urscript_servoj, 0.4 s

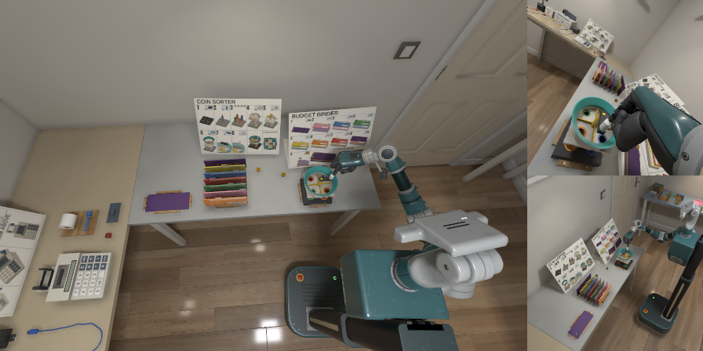R joints 40 21 -30 98 84 -82 -39, 493 42 198, -7 34 -94, 7 94 33, 0, tips 21 44 80, 17 48 125, 6 44 74, -10 40 66, -22 38 59. Torso joints 711. Base. Camera -12 359 1151, 45 0 -89, 1 -100 1
servoj([0.6940, 0.3746, -0.5291, 1.7175, 1.4697, -1.4295, -0.6744])
rq_move(255)
set_thumb([0.021, 0.044, 0.080])
set_index([0.017, 0.048, 0.125])
set_middle([0.006, 0.044, 0.074])
set_ring([-0.010, 0.040, 0.066])
set_little([-0.022, 0.038, 0.059])
set_torso([0.711])
set_base([0.000, 0.000, 0.0000])

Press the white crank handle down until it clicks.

servoj([0.6759, 0.3797, -0.5296, 1.7067, 1.4684, -1.4208, -0.7014])
set_thumb([0.021, 0.044, 0.081])
set_base([0.000, 0.000, -0.0002])
